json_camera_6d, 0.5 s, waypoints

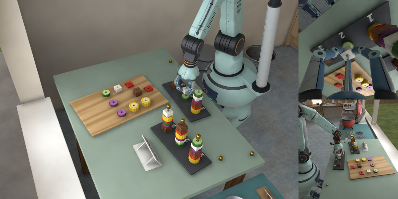R 179 -49 1489, -1 72 69, -57 56 -60, 31, tips 0 -24 147, 18 10 146, -22 13 147. Base. Camera 1054, 2 -73 -69
{"arm": {"position": [0.179, -0.049, 1.489], "rotation": [0.824, 0.400, -0.402, -0.567, 0.564, -0.601], "gripper": 0.031, "thumb": [0.000, -0.024, 0.147], "index": [0.018, 0.010, 0.146], "middle": [-0.022, 0.013, 0.147]}, "base": [0.000, 0.000, 0.000]}

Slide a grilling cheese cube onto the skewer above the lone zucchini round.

{"arm": {"position": [0.180, -0.056, 1.483], "rotation": [0.824, 0.400, -0.401, -0.566, 0.560, -0.605], "gripper": 0.065, "thumb": [0.000, -0.041, 0.147], "index": [0.034, 0.019, 0.146], "middle": [-0.035, 0.020, 0.147]}, "base": [0.000, 0.000, 0.000]}
